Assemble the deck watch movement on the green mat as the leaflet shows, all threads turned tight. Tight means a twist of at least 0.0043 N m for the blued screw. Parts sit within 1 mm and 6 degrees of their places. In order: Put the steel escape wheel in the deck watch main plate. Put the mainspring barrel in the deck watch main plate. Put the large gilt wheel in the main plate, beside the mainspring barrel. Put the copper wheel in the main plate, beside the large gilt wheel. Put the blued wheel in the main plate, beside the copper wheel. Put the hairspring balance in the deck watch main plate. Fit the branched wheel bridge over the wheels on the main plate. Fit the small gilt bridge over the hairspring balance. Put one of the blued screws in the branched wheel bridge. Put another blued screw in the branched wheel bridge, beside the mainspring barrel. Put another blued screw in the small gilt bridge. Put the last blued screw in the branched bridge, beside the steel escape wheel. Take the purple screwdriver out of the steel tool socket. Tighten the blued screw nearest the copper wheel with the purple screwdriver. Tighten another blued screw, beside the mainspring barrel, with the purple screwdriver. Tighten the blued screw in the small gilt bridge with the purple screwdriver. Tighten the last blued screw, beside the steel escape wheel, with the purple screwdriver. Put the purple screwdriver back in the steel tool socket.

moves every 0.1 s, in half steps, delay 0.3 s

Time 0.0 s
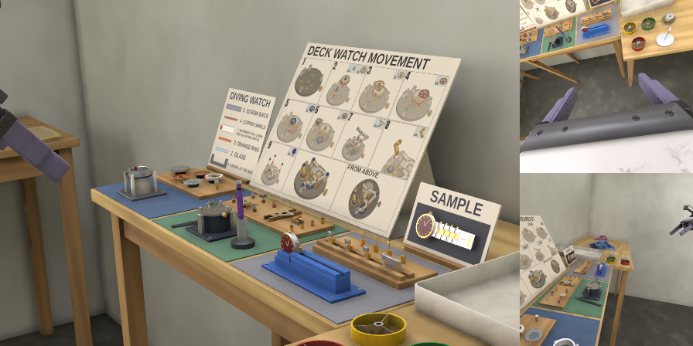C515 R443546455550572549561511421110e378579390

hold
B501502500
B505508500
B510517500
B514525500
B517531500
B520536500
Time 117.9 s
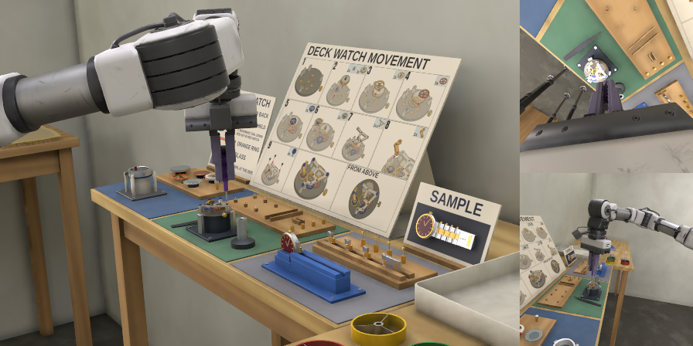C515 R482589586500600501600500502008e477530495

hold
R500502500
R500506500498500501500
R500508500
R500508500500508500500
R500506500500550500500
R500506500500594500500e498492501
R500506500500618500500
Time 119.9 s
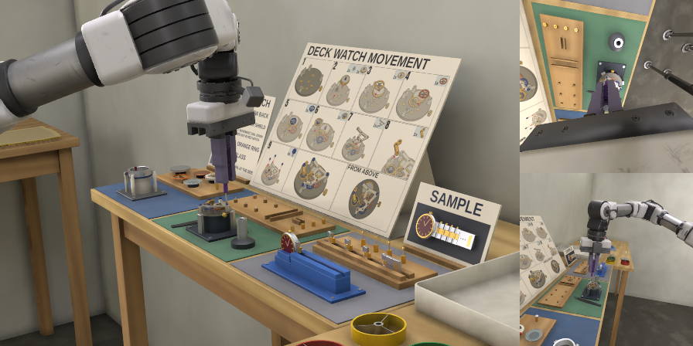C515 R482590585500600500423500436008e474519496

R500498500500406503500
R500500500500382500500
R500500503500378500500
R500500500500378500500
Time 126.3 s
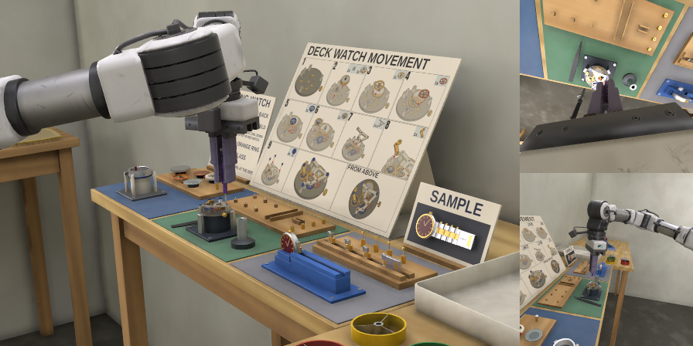C515 R481590586500600500571500430008e477532495

R502506499499624498500e496480501
R500506497499626498500
R500506497500626500500
R499504498500616500500
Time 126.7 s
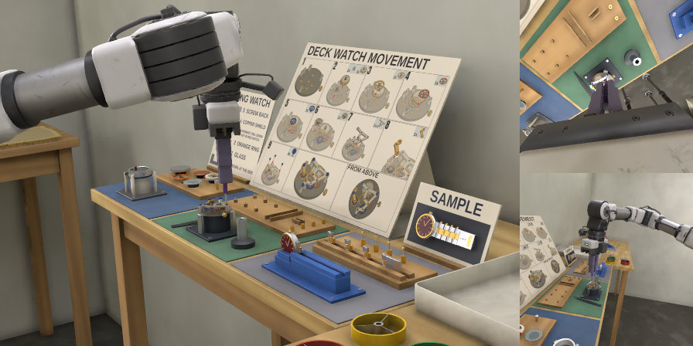C515 R482590586500600500489500401008e476526495

R499502498498574501500
R500498500498522501500
R500498500498458501500
R500498500500406500500
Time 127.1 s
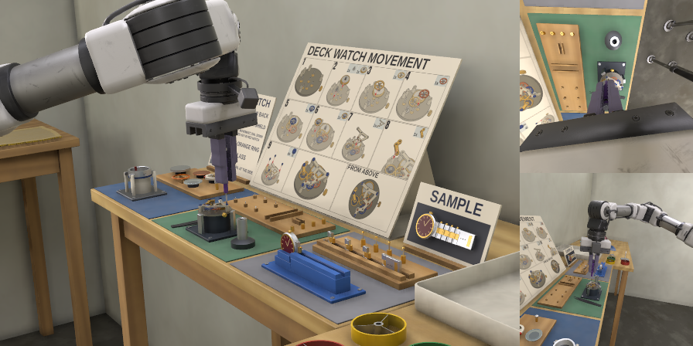C515 R482590585500600501419500441008e475521495

R500500500500384500500
R500500500500380500500
R500500500500378500500e508536501
R500500500501378502500
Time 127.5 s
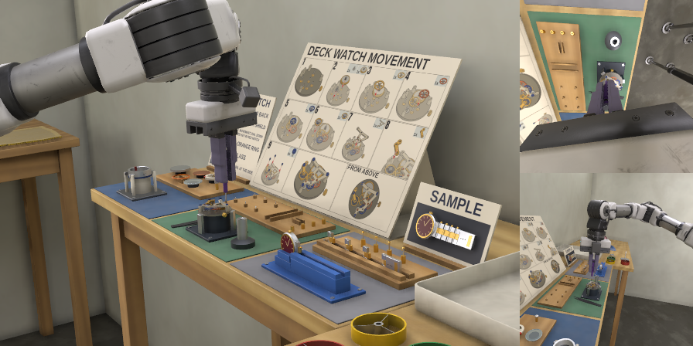C515 R482589585500600500449500414008e476525495

R500502500501378502500
R500500500500378500500
R498500501500378500500
R498500501500378500500
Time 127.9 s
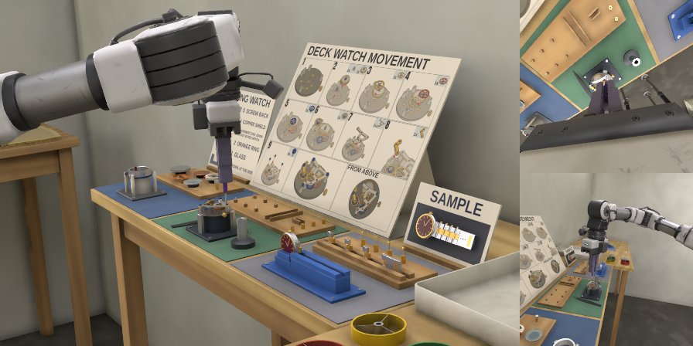C515 R482589585500600500535500406008e477531495

R500502500500378500500
R500502500500378500500
R500500500500378503500
R499500498500386503500
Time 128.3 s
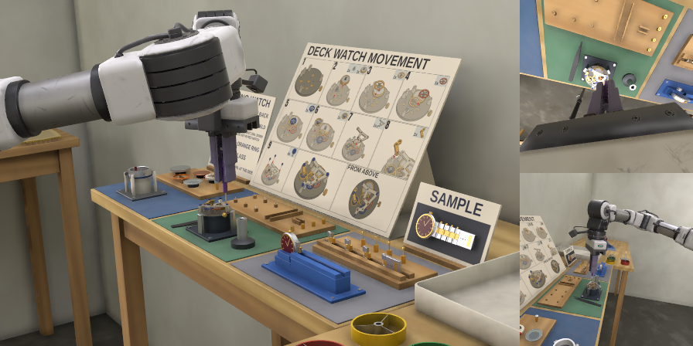C515 R481589586500600500595500469008e478535495

R499504498500428500500
R500508500500482500500
R500506500500546500500
R502506499500594500500
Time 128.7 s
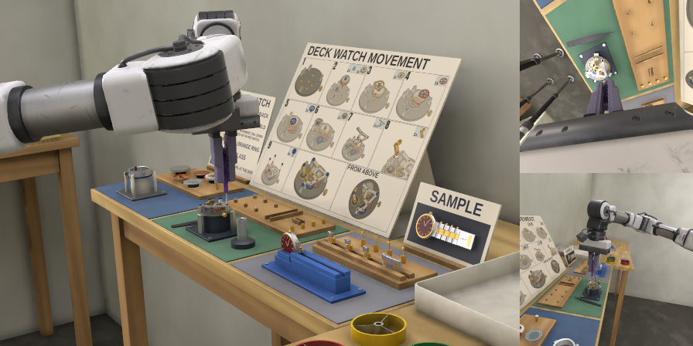C515 R481589586500600500587500549008e478538495

R502506499499618498500e499490498
R502506499499624498500
R502506499499626498500
R502506499500626500500
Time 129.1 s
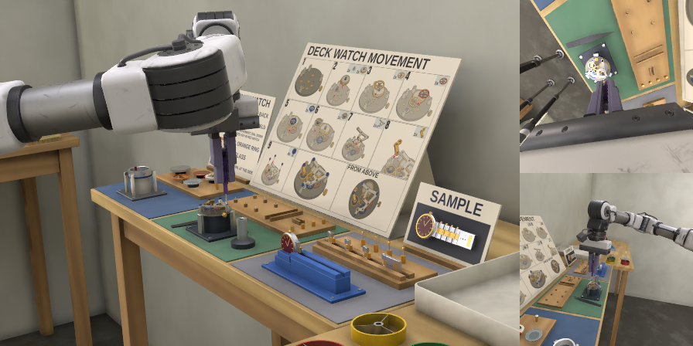C515 R481590586500600501599500512008e478536495

R502506499498624501500
R502506499497624500500
R502506499497624500500e497482503
R500506497499624498500
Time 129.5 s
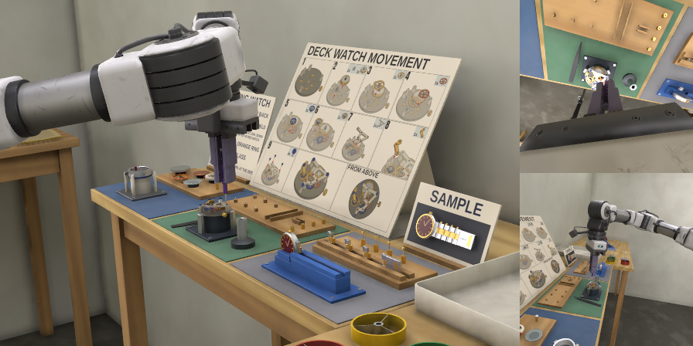C515 R482590586500600501571501429008e478532495

R500506497499626498500
R499506498497626500500
R500506500498624501500e494478502
R500504500500616500500
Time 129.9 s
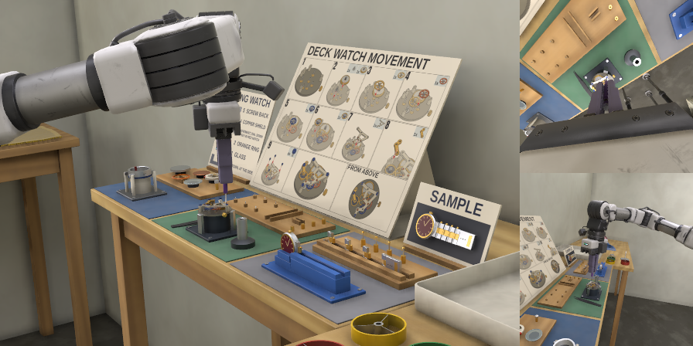C515 R482590585500600501489501401008e476527495

R500500500500576500500
R500496500
R500496500500506500500
hold
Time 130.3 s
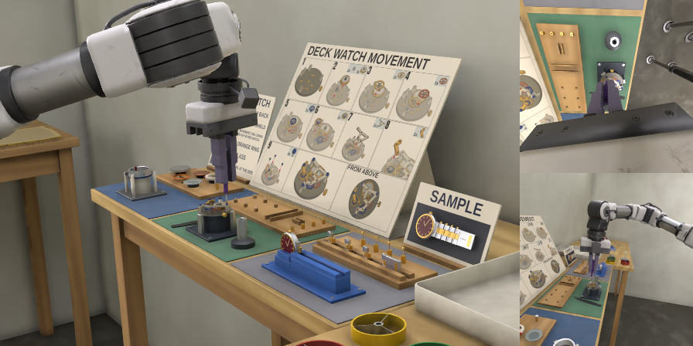C515 R482590585500600500419500442008e475523495

hold
R500500500500452500500
R500502500500406500500
R499502498500388500500
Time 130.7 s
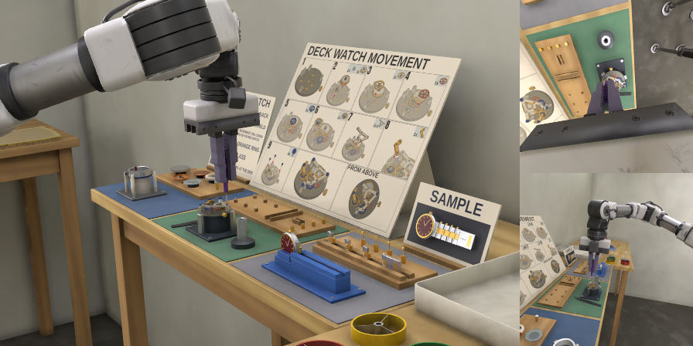C515 R482589585500600500416500446008e475522495

R500502500500386500500
R500500500498386501500e508530501
R498500501498386501500
R498500501500386500500
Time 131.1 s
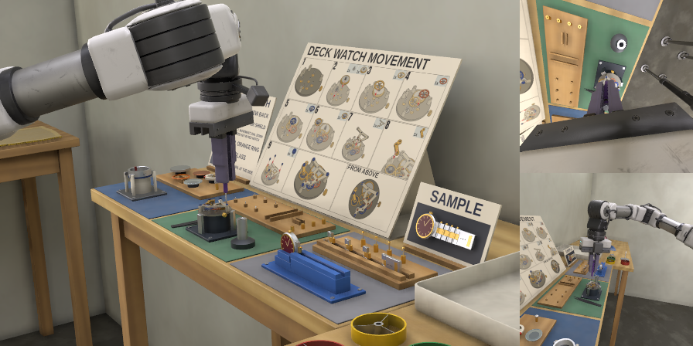C515 R482589585500600500465500406008e476527495

R500500500501384502500
R500500500501384502500
R500500500500386500500
R500502500500386500500
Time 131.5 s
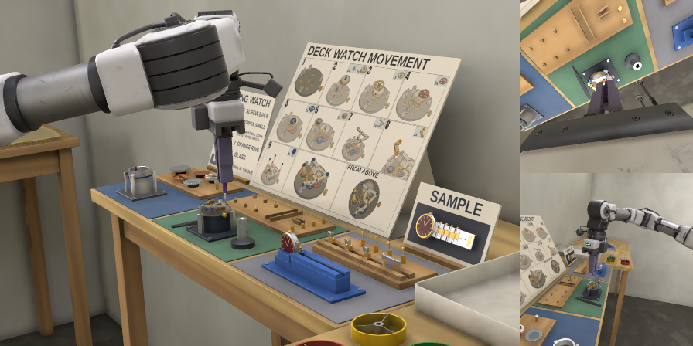C515 R481589585500600500547500412008e478532495

R500502500500386500500
R500500500501386502500
R499500498500386503500
R499500498498384501500
